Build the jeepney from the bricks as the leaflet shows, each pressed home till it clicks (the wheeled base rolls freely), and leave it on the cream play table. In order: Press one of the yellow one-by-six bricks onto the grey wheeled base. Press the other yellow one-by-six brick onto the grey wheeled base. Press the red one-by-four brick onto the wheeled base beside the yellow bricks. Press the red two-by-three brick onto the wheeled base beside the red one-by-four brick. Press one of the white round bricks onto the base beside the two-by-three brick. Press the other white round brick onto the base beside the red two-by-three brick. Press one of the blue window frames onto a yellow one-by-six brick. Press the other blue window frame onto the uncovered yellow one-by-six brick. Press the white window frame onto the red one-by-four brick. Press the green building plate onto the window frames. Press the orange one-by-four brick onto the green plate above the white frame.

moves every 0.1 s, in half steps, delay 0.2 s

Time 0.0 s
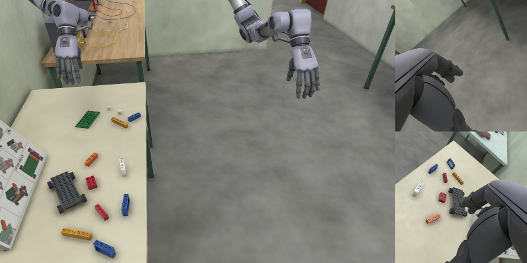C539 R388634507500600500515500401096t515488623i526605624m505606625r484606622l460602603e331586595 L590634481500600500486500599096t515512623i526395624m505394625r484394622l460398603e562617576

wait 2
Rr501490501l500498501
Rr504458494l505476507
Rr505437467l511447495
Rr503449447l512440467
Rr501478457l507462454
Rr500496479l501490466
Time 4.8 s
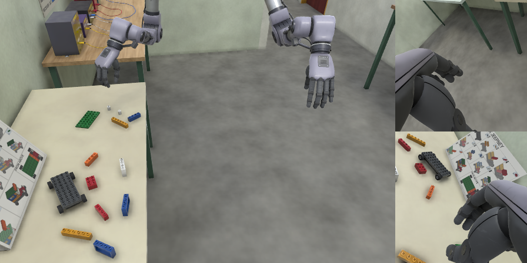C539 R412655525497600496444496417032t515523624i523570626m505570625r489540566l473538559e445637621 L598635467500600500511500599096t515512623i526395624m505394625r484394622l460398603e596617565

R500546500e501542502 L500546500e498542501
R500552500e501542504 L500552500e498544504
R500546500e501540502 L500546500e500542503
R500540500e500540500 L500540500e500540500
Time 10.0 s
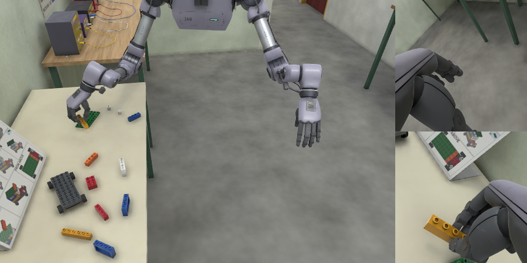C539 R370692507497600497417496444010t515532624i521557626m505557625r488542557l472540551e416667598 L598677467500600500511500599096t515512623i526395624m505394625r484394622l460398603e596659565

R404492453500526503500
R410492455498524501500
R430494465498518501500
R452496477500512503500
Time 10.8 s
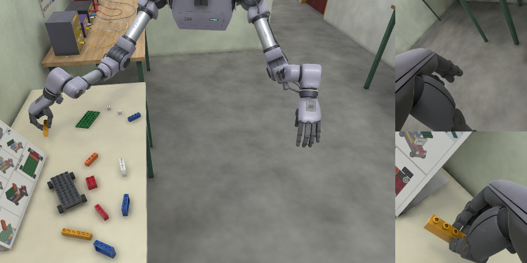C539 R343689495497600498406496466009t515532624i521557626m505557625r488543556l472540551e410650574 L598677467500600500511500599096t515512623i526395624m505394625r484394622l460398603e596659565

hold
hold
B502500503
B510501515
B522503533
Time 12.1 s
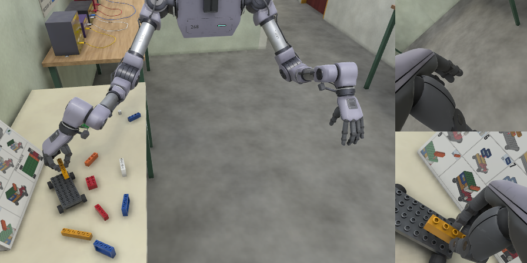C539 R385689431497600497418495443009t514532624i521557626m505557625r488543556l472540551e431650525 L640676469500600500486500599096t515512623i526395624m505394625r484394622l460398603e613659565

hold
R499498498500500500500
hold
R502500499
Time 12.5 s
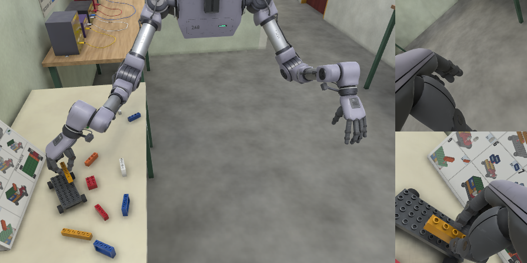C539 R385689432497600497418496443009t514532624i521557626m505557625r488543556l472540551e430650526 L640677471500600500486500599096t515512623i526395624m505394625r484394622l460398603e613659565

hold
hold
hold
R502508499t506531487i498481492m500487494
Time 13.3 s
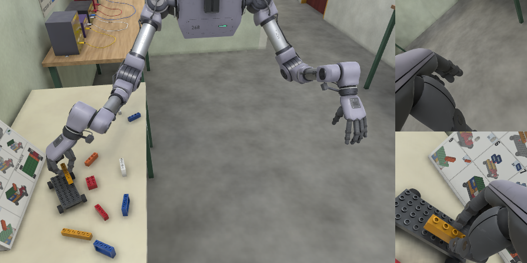C539 R386691431497600496418495442009t515532624i521557626m505557625r488543556l472540551e431651527 L640677470500600500486500599096t515512623i526395624m505394625r484394622l460398603e613659565

hold
hold
hold
R500500500500496500500
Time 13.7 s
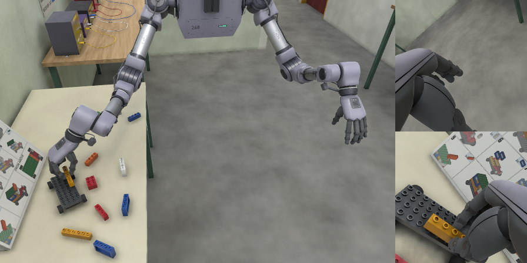C539 R386694432496600495419494442009t516532624i521557626m505557625r488543556l472540551e431652527 L640677470500600500485500599096t515512623i526395624m505394625r484394622l460398603e613659565

R500502500500492500500
R498506501500494500500
R498506501
R500506500
R500506500
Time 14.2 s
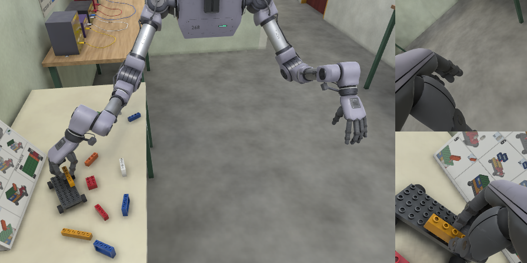C539 R386695432496600494421494439009t516532624i521557626m505557625r488543556l472540551e430652528 L640677470500600500485500599096t515512623i526395624m505394625r484394622l460398603e613659565

R500506500
R500506500
hold
hold
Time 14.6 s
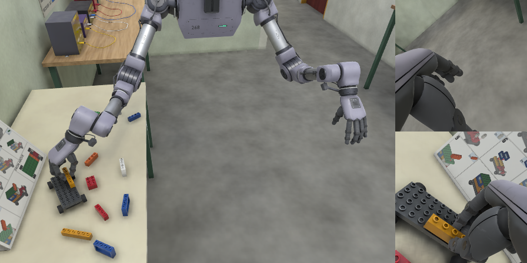C539 R386696432496600494421494439009t515532624i521557626m505557625r488543556l472540551e431652528 L640677470500600500485500599096t515512623i526395624m505394625r484394622l460398603e613659565

hold
hold
R502514503
R504524505502498499500
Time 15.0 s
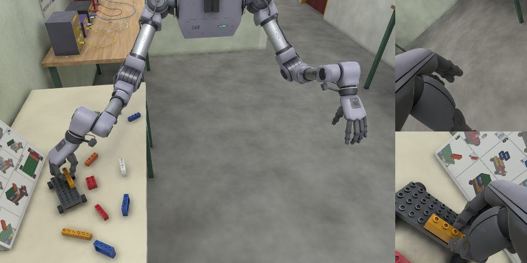C539 R386696431496600494421494439009t515532624i521557626m505557625r488543556l472540551e431652528 L640677470500600500485500599096t515512623i526395624m505394625r484394622l460398603e613659565

R506530508
R507534510504500499500
R509536511t503531486i499482492m500487493
R507532512
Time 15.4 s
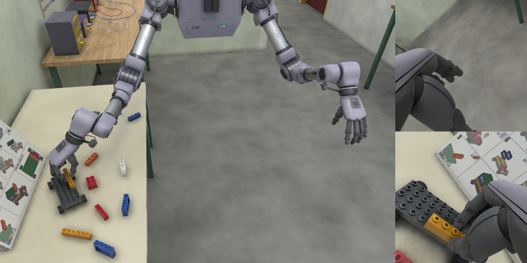C539 R386697431496600494421493439009t516532624i521557626m505556625r488543556l472540551e431653528 L640676470500600500485500599096t515512623i526395624m505394625r484394622l460398603e613659565

R501520512502500499500
R499506508t502524492i499487495m500490496
R499504506500500500500t501508498i500495499m500496499
Rt500499500i500499500m500500499
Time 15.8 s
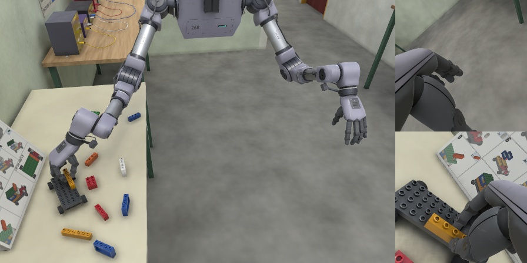C539 R386697431496600494421494439009t515532624i521557626m505556624r488543556l472540551e431652528 L640677470500600500486500599096t515512623i526395624m505394625r484394622l460398603e613659565

R501506502i500500499
Rt500500499i500501499m500500499
Rt500500499m500501500
Rt500498500i500503500m500503500
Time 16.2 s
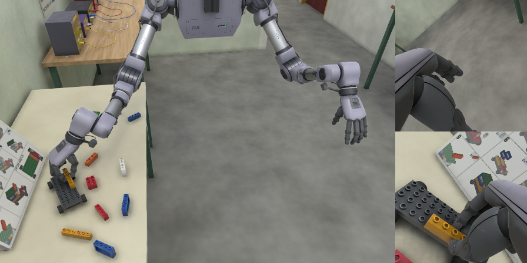C539 R386697431496600494421493439013t515530624i521558626m505558624r488543556l472540551e431653528 L640676470500600500486500599096t515512623i526395624m505394625r484394622l460398603e613659565

Rt500494500i501508500m500508500r500499503l500499502
Rt500495501i501509500m500508501r500499505l501498505
Rt500498501i501505500m500505501r500499505l501498507
Rt500502501r500499506
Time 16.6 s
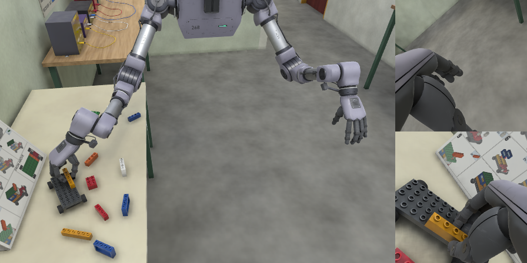C539 R386697432496600494421494439022t515526624i522564626m505563624r488542557l472539552e431653528 L640676470500600500485500599096t515512623i526395624m505394625r484394622l460398603e613659565

R499498498t500502500i500499500r500499505l500500504
R499494498r500499504l500500502
R499482498
R500470500
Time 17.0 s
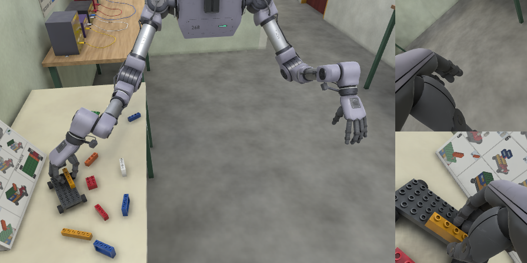C539 R386697432496600494421494439025t515527625i522567626m505566625r489541564l473538559e431652528 L640676470500600500485500599096t515512623i526395624m505394625r484394622l460398603e613659565

R500462500
R498462501
R498474501
hold
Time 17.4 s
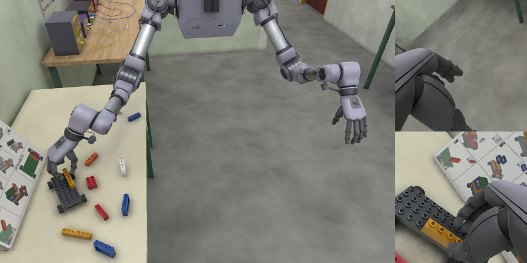C539 R386691432496600494421493439025t515527624i522566626m505566625r489540566l473538559e429652528 L640677470500600500485500599096t515512623i526395624m505394625r484394622l460398603e613659565

hold
hold
R485500504500498500500t500497500i500503500m500503500
R464500512500494500500i500504500m500504500
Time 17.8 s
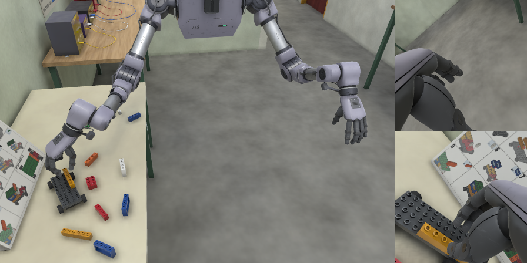C539 R386688432496600494421494439025t515527624i522566626m505566625r489540566l473538559e429652528 L640677470500600500485500599096t515512623i526395624m505394625r484394622l460398603e613659565

R435500527503488500500t500497500
R412500537503482500500
R403498541503480500500
R406498539503482500500
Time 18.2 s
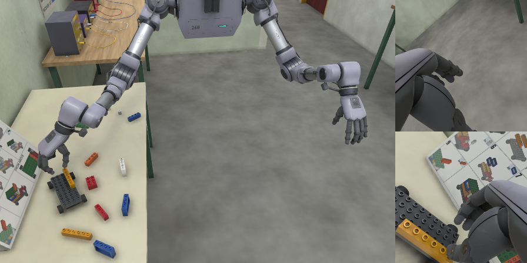C539 R374689437496600495427494432032t515524624i523570626m505570625r489540566l473538559e419650533 L640676470500600500486500599096t515512623i526395624m505394625r484394622l460398603e613659565

R429500529502486499500
R452500519500490500500
R477500510
hold
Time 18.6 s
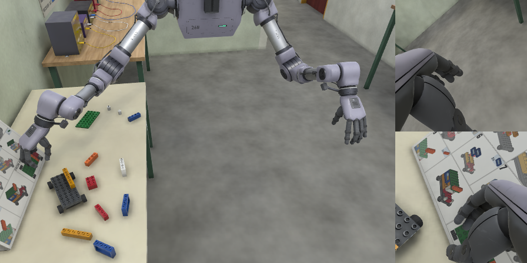C539 R358688443497600496435495424032t515523624i523570626m505570625r489540566l473538559e408646539 L640677470500600500486500599096t515512623i526395624m505394625r484394622l460398603e613659565

hold
hold
B500499501
B498495508
B496487520
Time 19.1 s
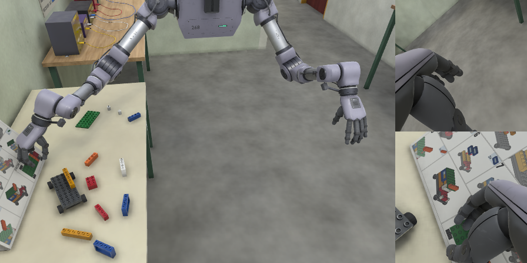C539 R357688444497600496435495424032t515523624i523570626m505570625r489540566l473538559e407646539 L640677470500600500485500599096t515512623i526395624m505394625r484394622l460398603e613659565

B494477535
B493468549
B492460560
B491456567
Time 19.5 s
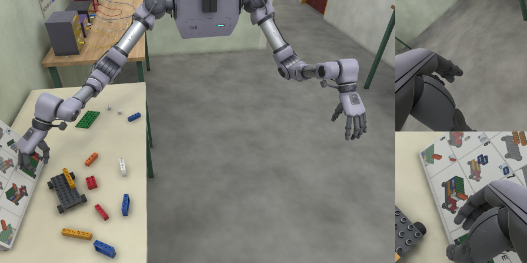C539 R363689433497600496441495420032t515523624i523570626m505570625r489540566l473538559e405646530 L643676481500600500478500598096t515512623i526395624m505394625r484394622l460398603e607659575

B490453572
B490452575
B491452573
B492456567
